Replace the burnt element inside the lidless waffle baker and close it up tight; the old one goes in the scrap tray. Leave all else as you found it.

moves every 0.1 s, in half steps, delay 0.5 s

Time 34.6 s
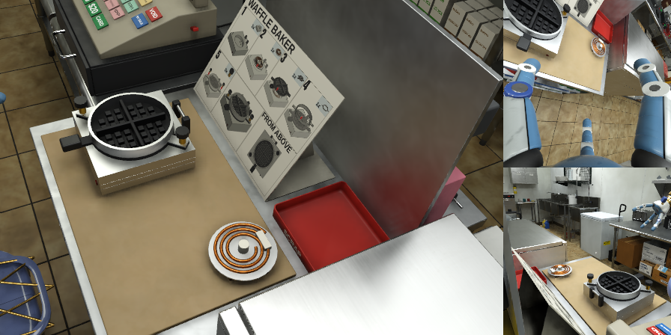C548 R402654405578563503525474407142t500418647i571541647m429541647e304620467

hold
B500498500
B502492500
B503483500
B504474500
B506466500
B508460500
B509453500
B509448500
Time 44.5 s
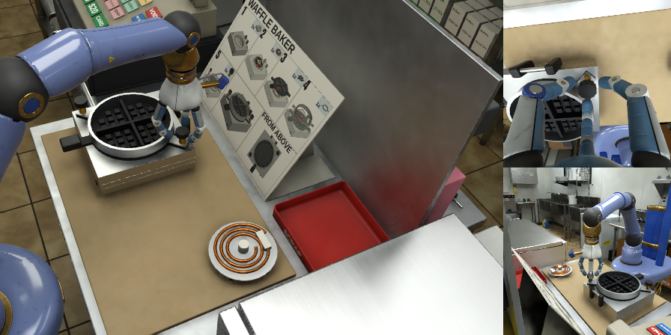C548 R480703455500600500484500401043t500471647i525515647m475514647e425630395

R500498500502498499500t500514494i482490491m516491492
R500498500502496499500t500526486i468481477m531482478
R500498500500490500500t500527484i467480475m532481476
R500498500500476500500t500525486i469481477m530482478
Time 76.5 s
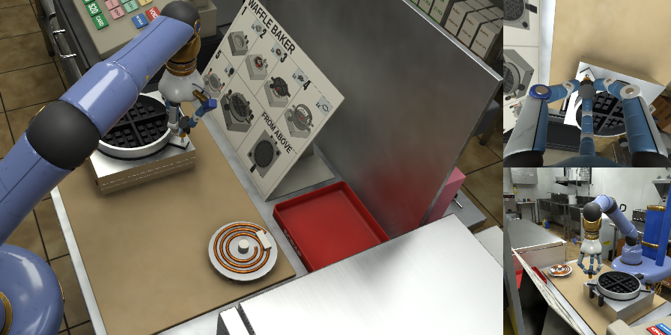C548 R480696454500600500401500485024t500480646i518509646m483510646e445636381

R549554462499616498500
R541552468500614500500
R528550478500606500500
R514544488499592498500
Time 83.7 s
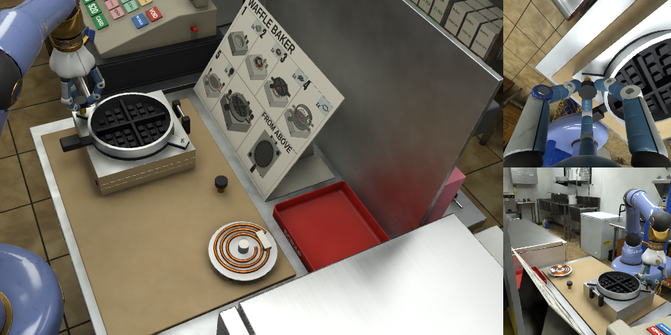C548 R421703474500600500580500440024t500481646i518511646m482510646e417626394

R500496500500390500500e532516500
R501496502500390500500t500524487i472482480m529484480
R501496502500390500500
R500496500500390500500
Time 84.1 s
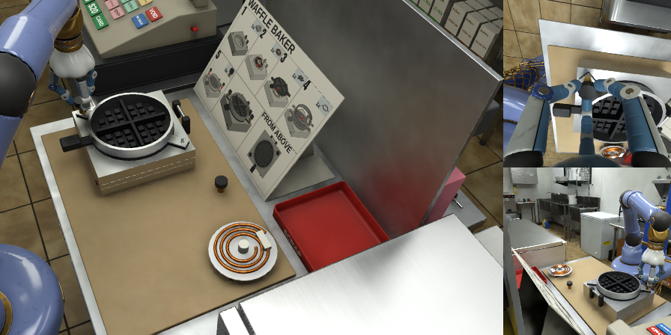C548 R421703474500600500599500517023t500481646i517510646m482510646e422627394

R501496502498392501500i473483480m529485480e530522504
R500496503498390501500
R498496501501390502500t500523487i474483481m528485481
R498496501501390502500e530526504
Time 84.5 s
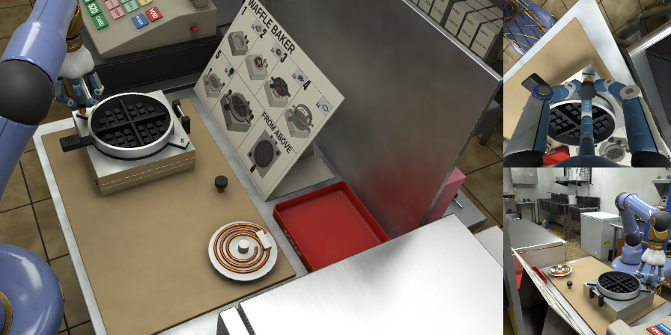C548 R421703474500600500554500584023t500481646i517510646m482509646e428631394

R498496501500390500500
R498496501500390500500
R498496501500390500500e525528507
R498496501500390500500
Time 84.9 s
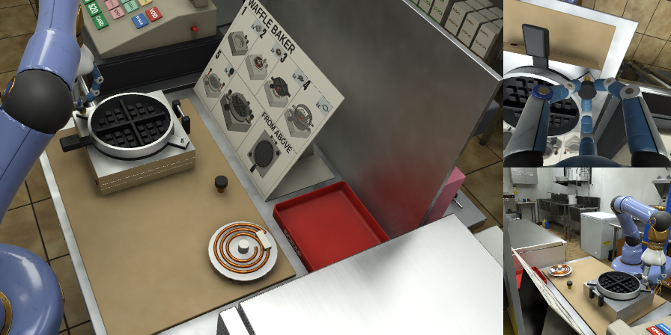C548 R421703474500600499475501597023t500481646i517510646m483509646e434635394

R498496501500390500500
R498496501500390500500e520530508
R498496501500392500500
R497496500500398500500i472483480m528484480
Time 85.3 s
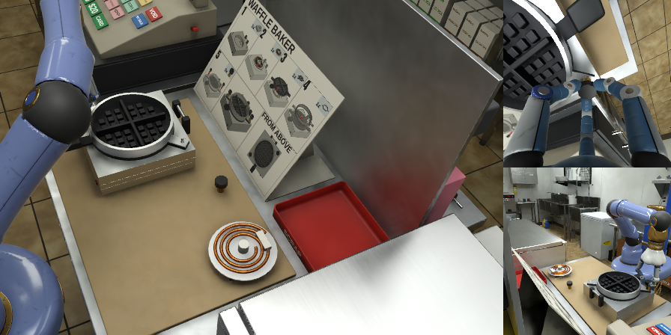C548 R421703474500600500412500547023t500481646i518509646m483509646e440640395

R497496500500434500500
Rt500524486
Rt500522488i474484482m526485482
Rt500523487i473483481m527484481
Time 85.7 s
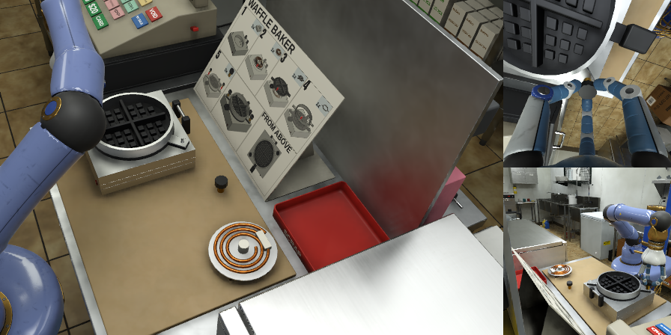C548 R421703474500600500405500467023t500481646i518510646m483510646e445646396

Rt500519490i477486486m523487486
R497496500500502500500t500507497i492495496m508495496e502506503
R499496498500504500500t500499500i500501500m499500500
R500498500500506500500t500499500i501501500m499501500
